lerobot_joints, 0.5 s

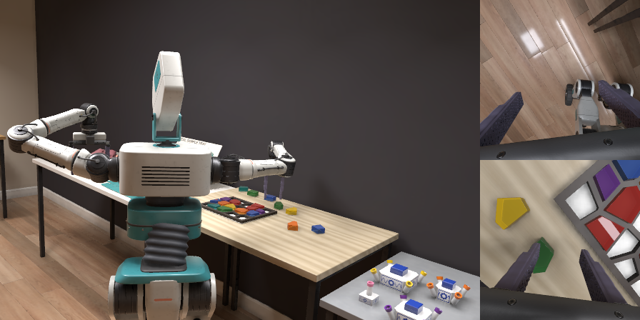R joints 84 64 -74 61 -97 98 9, 499 -548 68, 0 1 -100, 22 97 1, 67. L joints 143 72 -111 121 -61 107 -115, 320 320 227, 0 0 -100, 24 -97 0, 128. Torso joints 277. Base. Camera -1549 9 656, 97 -18 -19, -17 -98 5
{"right_j1.pos": 83.8, "right_j2.pos": 63.9, "right_j3.pos": -74.3, "right_j4.pos": 61.0, "right_j5.pos": -96.9, "right_j6.pos": 97.6, "right_j7.pos": 9.2, "right_grip.pos": 53, "left_j1.pos": 142.6, "left_j2.pos": 71.6, "left_j3.pos": -110.7, "left_j4.pos": 121.0, "left_j5.pos": -60.9, "left_j6.pos": 106.7, "left_j7.pos": -115.2, "left_grip.pos": 100, "t1.pos": 277.4, "forward.pos": 0.0, "left.pos": 0.0, "turn_left.pos": 0.0}

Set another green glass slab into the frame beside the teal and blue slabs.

{"right_j1.pos": 83.5, "right_j2.pos": 59.6, "right_j3.pos": -75.2, "right_j4.pos": 47.7, "right_j5.pos": -98.7, "right_j6.pos": 94.7, "right_j7.pos": -10.9, "right_grip.pos": 53, "left_j1.pos": 142.6, "left_j2.pos": 71.6, "left_j3.pos": -110.8, "left_j4.pos": 121.0, "left_j5.pos": -60.9, "left_j6.pos": 106.7, "left_j7.pos": -115.2, "left_grip.pos": 100, "t1.pos": 277.5, "forward.pos": 0.0, "left.pos": 0.0, "turn_left.pos": 0.0}
